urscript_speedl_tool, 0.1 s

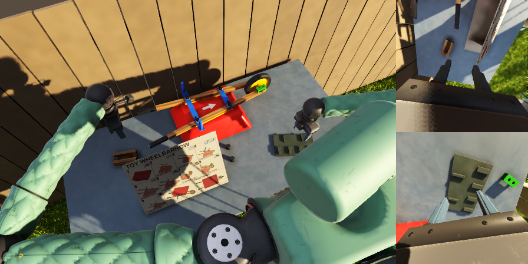R 409 1195 663, 0 100 1, 45 1 -89, 66. L -369 900 541, 0 100 0, 37 0 -93, 50. Base. Camera 1303, -7 87 50, 100 8 0

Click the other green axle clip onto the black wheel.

speedl(in_tool([0.068, 0.220, 0.064, -0.01, -0.04, 1.28]), a=5) # right
rq_move(102) # right
speedl(in_tool([0.006, -0.003, 0.000, 0.00, 0.00, 0.00]), a=5) # left
rq_move(140) # left
set_base([0.000, 0.000, 0.00])
